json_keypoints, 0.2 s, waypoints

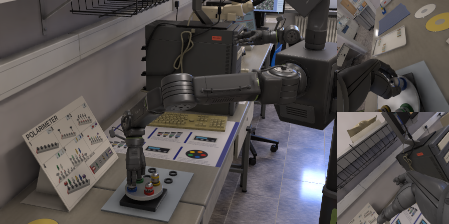R 442 -272 471, 48 86 -15, 87 -49 -6, 81, tips 13 -10 103, 18 89 104, 3 90 105, -11 90 102, -24 88 86. L 488 413 100, 13 -15 -98, 63 -76 19, 21, tips 13 -23 104, 20 -56 106, 5 -56 105, -9 -34 55, -18 -33 49. Base. Camera -402 1450 871, 54 -76 -36, -81 -58 0
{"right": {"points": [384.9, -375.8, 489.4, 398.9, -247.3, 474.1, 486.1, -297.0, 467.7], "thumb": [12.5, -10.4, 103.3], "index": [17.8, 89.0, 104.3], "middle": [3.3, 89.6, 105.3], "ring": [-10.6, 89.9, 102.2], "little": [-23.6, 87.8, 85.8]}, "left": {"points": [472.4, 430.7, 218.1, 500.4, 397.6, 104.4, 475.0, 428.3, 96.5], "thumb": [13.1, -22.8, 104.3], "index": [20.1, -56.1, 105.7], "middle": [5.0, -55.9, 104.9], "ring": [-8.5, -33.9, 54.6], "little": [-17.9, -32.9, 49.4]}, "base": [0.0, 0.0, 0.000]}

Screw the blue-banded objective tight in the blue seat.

{"right": {"points": [384.9, -376.0, 489.3, 398.9, -247.5, 474.0, 486.2, -297.2, 467.6]}, "left": {"points": [495.8, 434.2, 217.4, 482.9, 400.7, 102.2, 492.1, 424.1, 97.2], "thumb": [15.1, -49.8, 93.8], "index": [18.3, -42.2, 100.5], "middle": [4.5, -44.2, 99.7], "ring": [-8.5, -33.8, 51.6], "little": [-16.7, -32.9, 46.9]}, "base": [0.1, -0.1, -0.001]}
